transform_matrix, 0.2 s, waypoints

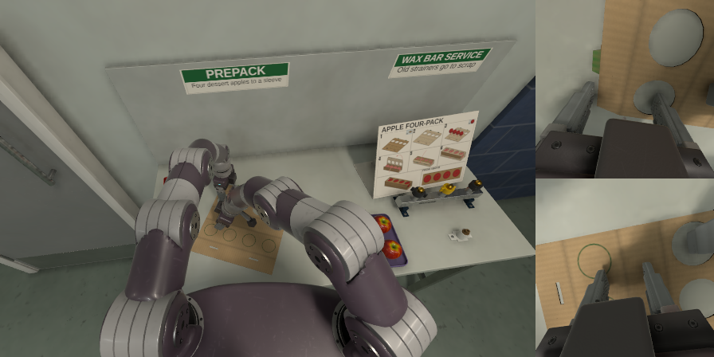R 442 177 19, 11 40 -91, 96 -27 -1, 48. L 583 170 15, -1 0 -100, -96 28 1, 80. Base. Head 0 53. Camera 18 2 857, 60 0 -80, 0 -100 0
right matrix: 0.252 0.962 0.107 0.442 0.875 -0.274 0.400 0.177 0.414 -0.007 -0.910 0.019; gripper: 0.048
left matrix: -0.277 -0.961 -0.009 0.583 -0.961 0.277 -0.003 0.170 0.005 0.008 -1.000 0.015; gripper: 0.080
base: 0.000 0.000 0.000
head: 0.001 0.929

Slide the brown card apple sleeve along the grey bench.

right matrix: 0.253 0.961 0.108 0.442 0.874 -0.275 0.400 0.176 0.414 -0.007 -0.910 0.015
left matrix: -0.276 -0.961 -0.007 0.583 -0.961 0.276 -0.003 0.169 0.005 0.006 -1.000 0.011
head: 0.000 0.926
